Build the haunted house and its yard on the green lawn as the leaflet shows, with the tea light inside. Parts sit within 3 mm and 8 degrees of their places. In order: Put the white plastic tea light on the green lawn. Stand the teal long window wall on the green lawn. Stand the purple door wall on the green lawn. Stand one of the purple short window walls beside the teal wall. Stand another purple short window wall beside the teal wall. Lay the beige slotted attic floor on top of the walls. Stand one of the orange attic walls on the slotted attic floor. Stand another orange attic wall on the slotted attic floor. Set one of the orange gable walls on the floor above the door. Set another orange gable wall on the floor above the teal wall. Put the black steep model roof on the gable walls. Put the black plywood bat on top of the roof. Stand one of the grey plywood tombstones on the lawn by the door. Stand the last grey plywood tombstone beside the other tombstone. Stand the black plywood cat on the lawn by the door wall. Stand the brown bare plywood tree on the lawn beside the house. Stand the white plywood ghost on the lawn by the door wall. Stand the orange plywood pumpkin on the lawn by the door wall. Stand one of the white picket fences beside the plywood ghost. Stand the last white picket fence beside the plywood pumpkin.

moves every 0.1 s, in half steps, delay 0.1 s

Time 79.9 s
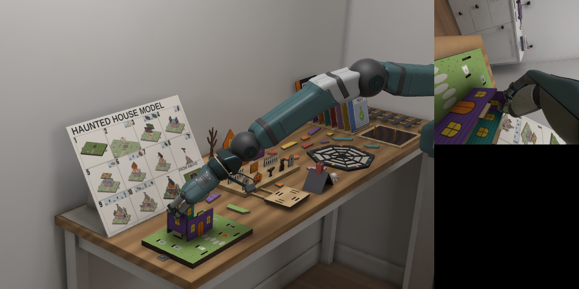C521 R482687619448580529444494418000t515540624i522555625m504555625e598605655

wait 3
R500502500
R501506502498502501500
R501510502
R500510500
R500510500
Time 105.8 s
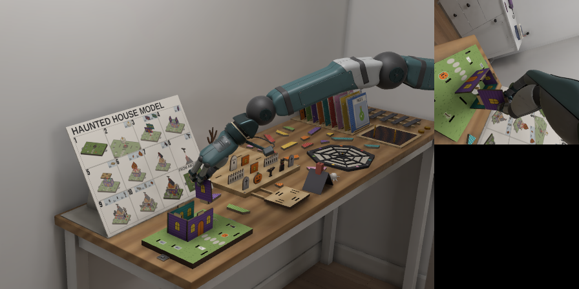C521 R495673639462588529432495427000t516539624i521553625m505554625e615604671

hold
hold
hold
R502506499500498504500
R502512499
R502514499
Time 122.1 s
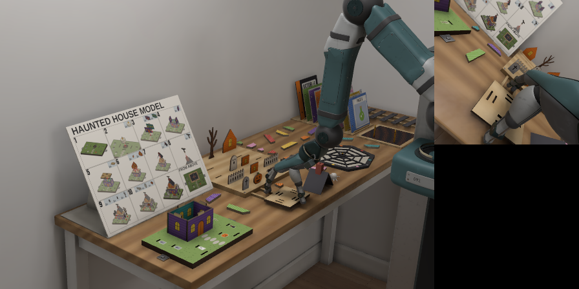C521 R555702683501600500418501558096t515488623i521606624m504606625e592561661

R502504499
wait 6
Rt500508501i500494501m500495500
Rt500509501i500490501
Rt500508501m500495500
Rt500506500i500493500m500495500
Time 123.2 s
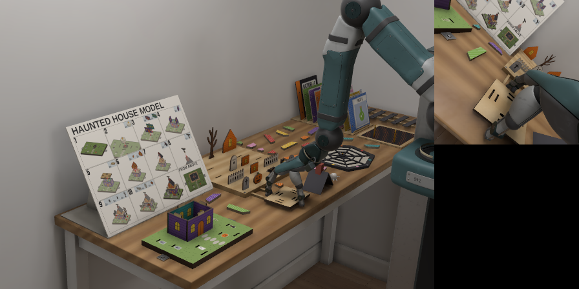C521 R555703683500600500418500558092t515494624i521599625m504603625e591563662

Rt500506500i500493500m500495500
Rt500501500i500498500m500495500
Rm500495500
Rt500500501m500495500
Rt500505501i500496501m499500500
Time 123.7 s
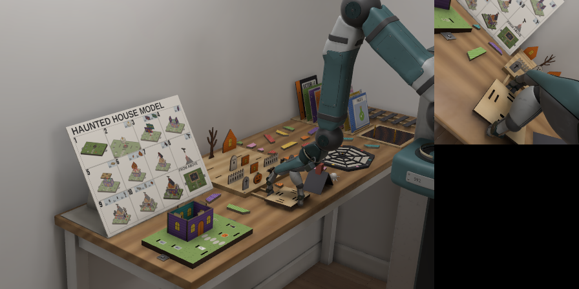C521 R555703683500600500418500558084t515496624i521595625m505596625e591563662

Rt500511501i500493501m500499500
Rt500516501i499490501m500498500
Rt500517501i499488501m500495500
hold
hold
R500498500
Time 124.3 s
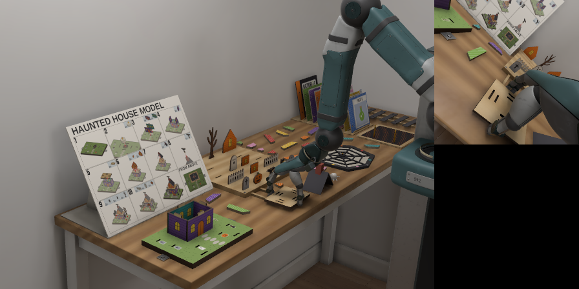C521 R555703683500600500418500558081t515498624i521594625m504595625e591563662

R496484502
R492464506
R480446518
R466438530
R455434540500502500500
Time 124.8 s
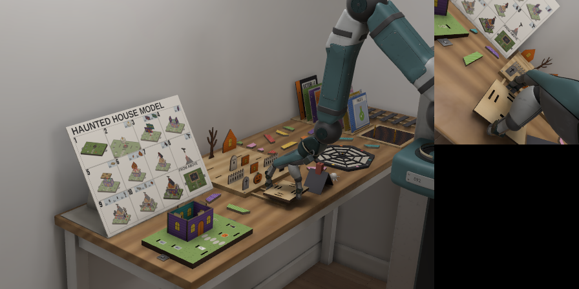C521 R553697684500600500418500558081t515498624i521594625m504595625e595558659

R453438540
R459446535
R466458527
R478472519
R486482511
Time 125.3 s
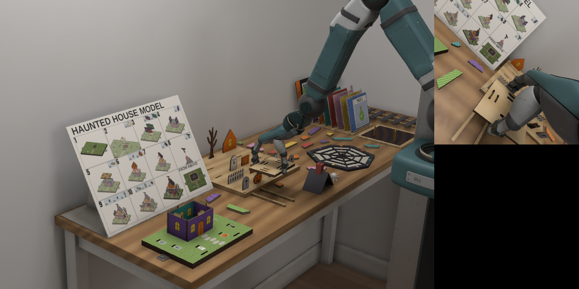C521 R543682693501600500419501558081t515498624i521594625m504595625e601551656

R494492505
hold
hold
hold
B502500500
B508500500
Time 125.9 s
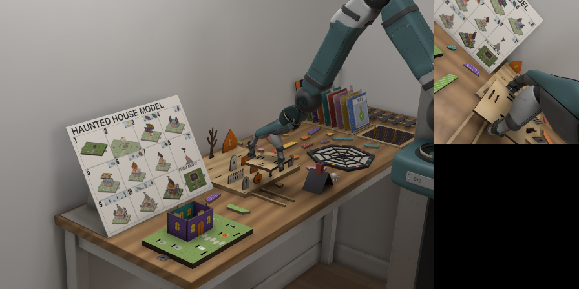C521 R541680695500600500419500558081t515498624i521594625m504595625e602551655

B519500499
B530500498
B540500497
B549500497
B557500496
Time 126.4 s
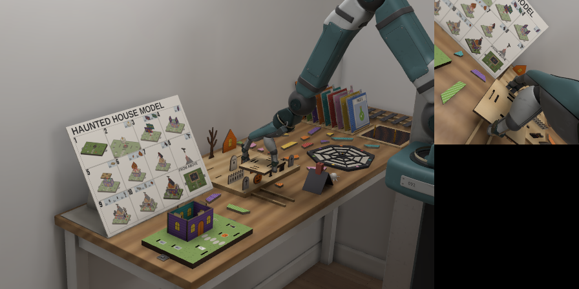C521 R535680686500600500419500559081t515498624i521594625m504595625e595551646

B563500496
B568500495
B571500495
B572500494
B572499494
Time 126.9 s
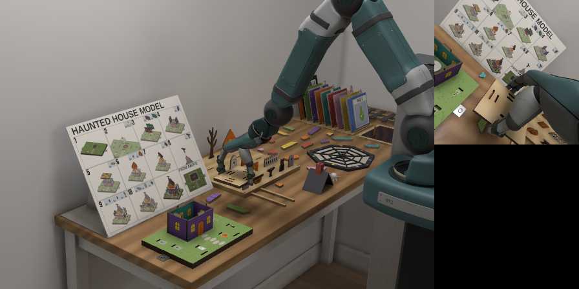C521 R516680662500600500420500560081t515498624i521594625m504595625e576551621

B569499494
B565500496
B559500498
B553500497
B544500496
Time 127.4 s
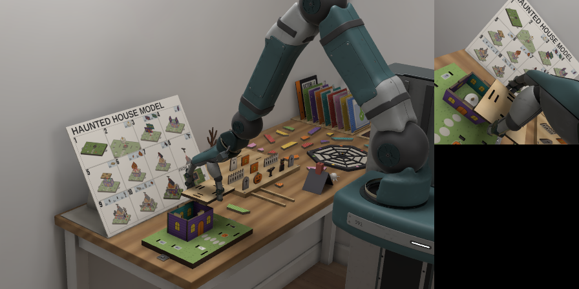C521 R496680636501600500421500561081t515498624i521594625m504595625e555551594

B535500498
B524500498
B513500499
hold
hold
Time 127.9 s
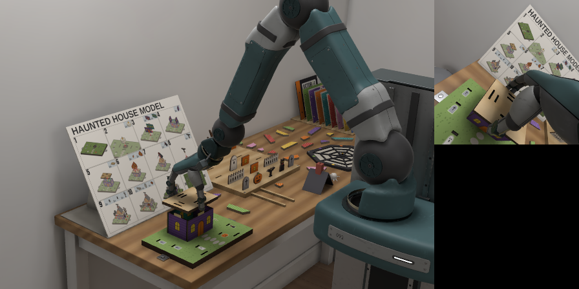C521 R487680624501600500422500562081t515498624i521594625m504595625e546551582

hold
hold
hold
hold
R502514504500502500500
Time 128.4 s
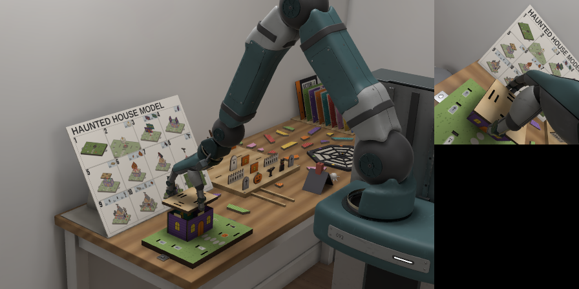C521 R487680624500600500422500562081t515498624i521594625m504595625e546551582

R502526504497502499500
R500522504
R499510503
hold
R502500499
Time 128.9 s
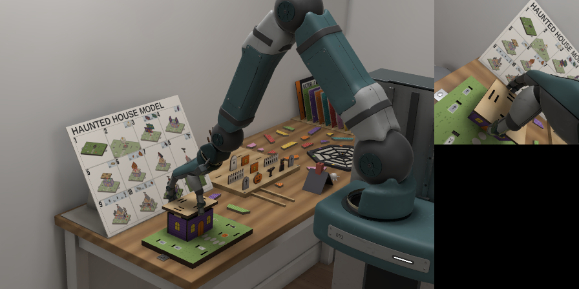C521 R487684625501600499422501563081t515498624i521594625m504595625e543553584

R500498500500500500500
hold
hold
R503500501
R503502501
R503504501
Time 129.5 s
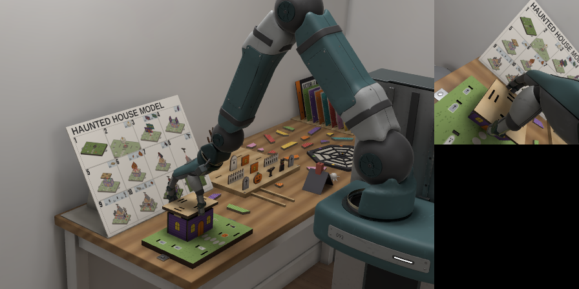C521 R487684625501600499422501563081t515498624i521594625m504595625e543553584

R500506500
R500506500
R500506500
R500508500
R500508500
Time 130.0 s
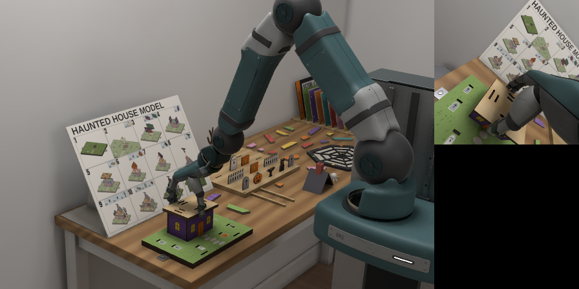C521 R487686625501600499422501563081t515498624i521594625m504595625e543554585

R500508500
R500506500
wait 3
Rt501508501i500494501m500498501
Rt500501500i500500501m500500501
Rt500498500i500502500m500502500
Rt500496500i500504500m500504499
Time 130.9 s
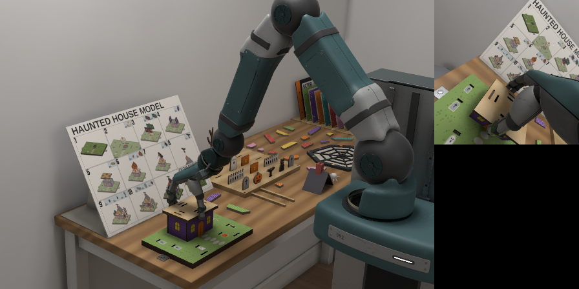C521 R487687625501600499422501563082t515498624i521595625m504596626e542555585

Rt500491499i500510499m500509499
Rt500493499i500508499m500507500
Rt501497499
Rt501500500i500499500
R500490500502498499500
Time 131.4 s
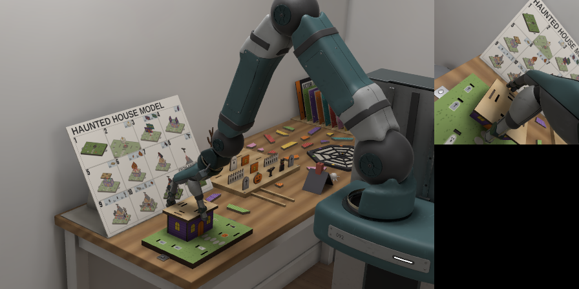C521 R487687625501600499422501563096t515489623i521603625m504604625e542555586

R500474500504494500500
R499470498511486499500
R500478496519478497500
R500486496522472495500
R498490496524470494500
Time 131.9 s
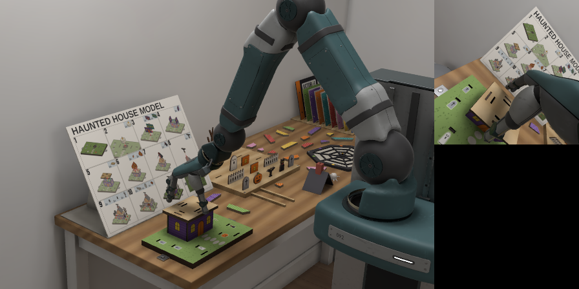C521 R487682625502600507417498555096t515489623i521600626m504605625e544552583

R500494496524470494500
R500494496524472494500
R500494496524472494500
R500494496526472493500
R500496496527472495500
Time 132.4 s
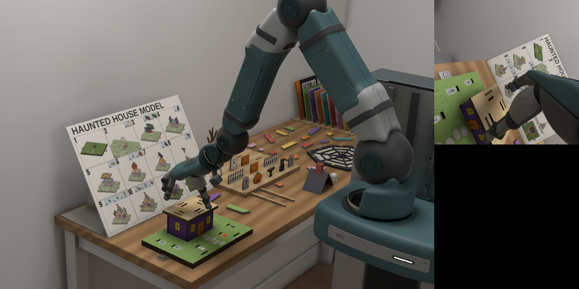C521 R487680625503596529405493531096t515489623i521600626m504605625e545551581

R502496495527472495500
R502496495528474492500
R500496496528474492500
R501496497526476493500
R501498497520482496500
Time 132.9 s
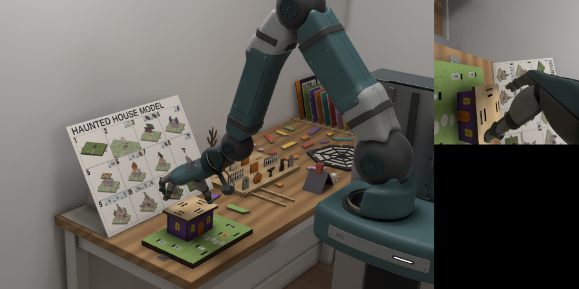C521 R487679624498586551400495505096t515489623i521600626m504605625e544551580

R501498497514488497500
R501498497510492497500
hold
R500500500502498499500
hold
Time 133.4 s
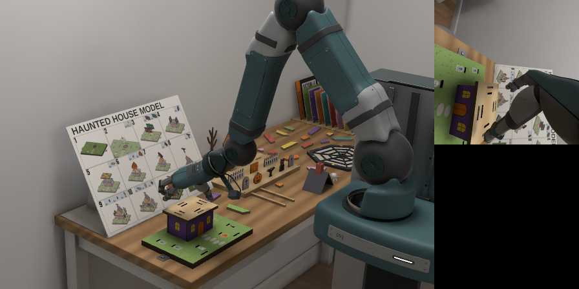C521 R487678624495579561400498494096t515489623i521600626m504605625e543551580

hold
hold
B500500496
B500500484
B501500466
R501500502 B502500449
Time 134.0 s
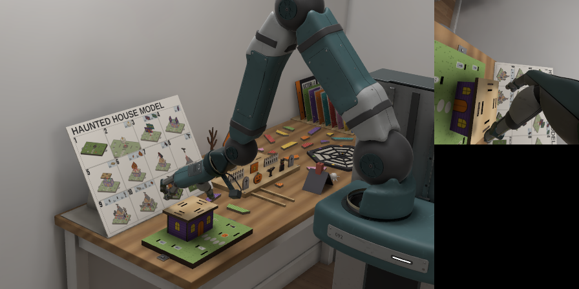C521 R489678627496579561400498496096t515489623i521600626m504605625e543552581

R501500502 B502500437
B502500431
B502500430
B502500434
B501500444
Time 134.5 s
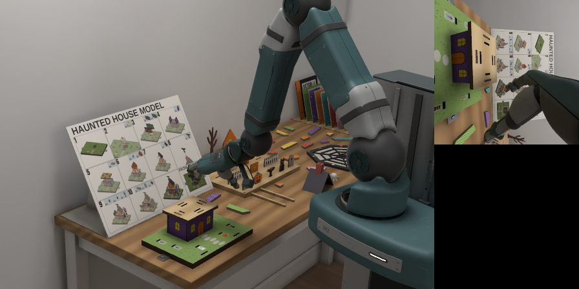C521 R506678649511579560402498519096t515489623i521600626m504605625e548552591

B501500458
B501500475
hold
R498500499
hold
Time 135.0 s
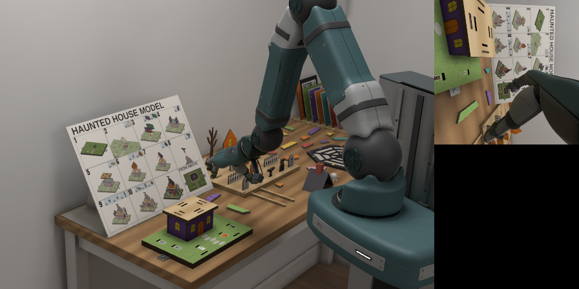C521 R515678658517579559405498530096t515489623i521600626m504605625e552552596

hold
hold
R503502521500504500500t500514501i500494499m500489500
R506504548500508500500t500516501i500492499m500488500
R509508574500510500500t500513500i500491499m500488500
